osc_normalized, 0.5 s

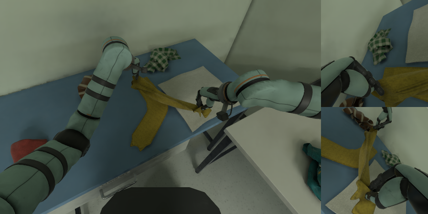R 439 -142 932, 0 0 -100, 83 56 0, 0, tips 14 35 103, 18 47 105, 7 45 105. L 595 109 929, 0 -1 -100, -99 14 0, 0, tips 6 -46 100, 16 -26 98, 2 -49 109. Base. Head 0 48. Camera 135 13 1364, 57 -1 -82, 0 -100 1

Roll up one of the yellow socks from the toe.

[-0.014, -0.016, 0.005, 0.004, -0.005, 0.000, 1.00, 0.000, 0.000, 0.000, 0.000, 0.000, 0.000, 0.000, 0.000, 0.000, -0.014, -0.013, 0.011, 0.004, -0.004, 0.000, 0.99, 0.000, 0.000, 0.000, 0.000, 0.000, 0.000, 0.000, 0.000, 0.000, 0.116, -0.285, -0.117, 0.000, 0.000]
